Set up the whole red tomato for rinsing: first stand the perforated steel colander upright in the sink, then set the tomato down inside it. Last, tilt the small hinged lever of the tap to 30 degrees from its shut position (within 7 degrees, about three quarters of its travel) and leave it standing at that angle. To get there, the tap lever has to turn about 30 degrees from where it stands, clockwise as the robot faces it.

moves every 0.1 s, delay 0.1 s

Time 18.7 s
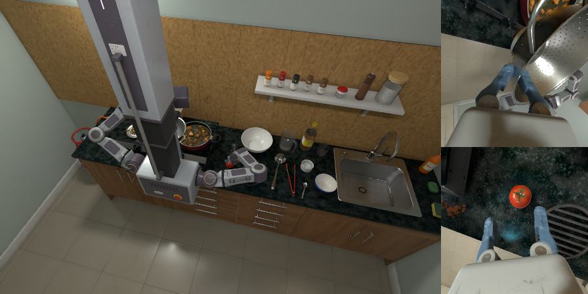C550 R522838504483586548594500533063e555768429 L391779519550586497586450495004e330744476

R487482496500474500500
R487482496500473500500
R487482496500473500500
R487483496499474500500
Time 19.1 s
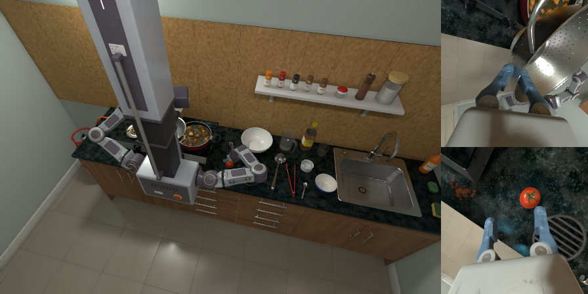C550 R517832502471586541582500558063e555766428 L391779519550586497586450495004e330744476

R487483496499474501500
R488484496500476501500
R490485496500478501500
R492488497500483500500
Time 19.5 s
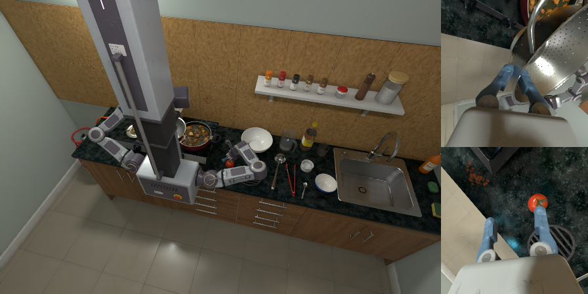C550 R513826501461587531562500578063e554762431 L391779519550586497586450495004e330744476

R494491498500487500500
R496495499
hold
hold
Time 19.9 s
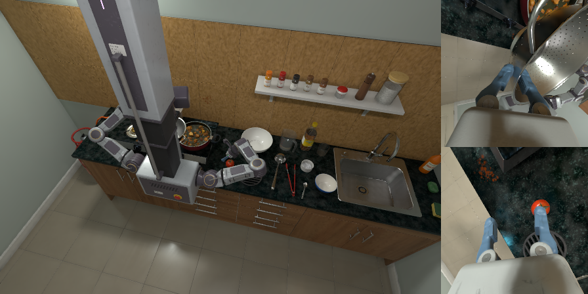C550 R511823500456586524548500588063e553760433 L391779519550586497586450495004e330744476

hold
R501502501500502500494
R503504502500505500500
R505509503500511500500
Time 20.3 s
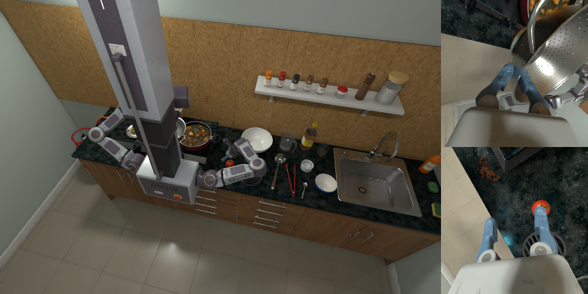C550 R511823500456586524548500588062e553760433 L391779519550586497586450495004e330744476

R507513504500516500500
R509517506500521500500
R511519507500524500500
R512520507500525500500
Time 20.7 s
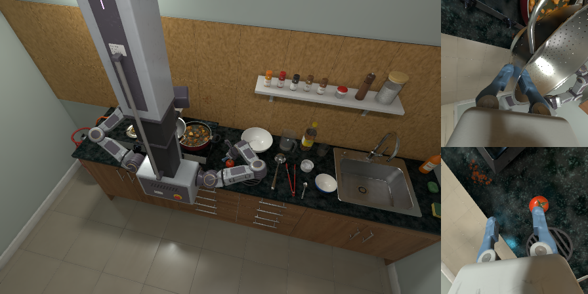C550 R514828502462586533565500576057e554763431 L391779519550586497586450495004e330744476

R512520507500526500500
R512520507500526500500
R513520507500526500500
R513520507500526500500
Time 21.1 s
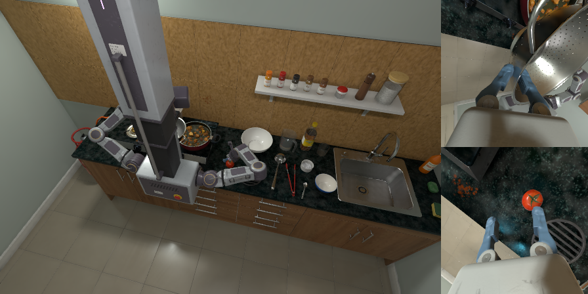C550 R518834504472587542584501555057e554765431 L391779519550586497586450495004e330744476

R513521506500526500500
R511522507500525499500
R510524508500522499500
R507527510500517499500
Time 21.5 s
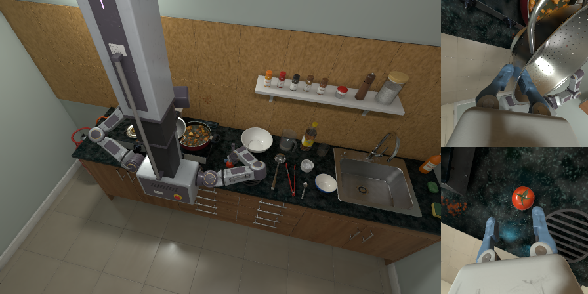C550 R521841506484587547595501530057e554766434 L391779519550586497586450495004e330744476

R504528510501511500500e497508520
R501525509501506500500e498508515
R500519507
R500511504
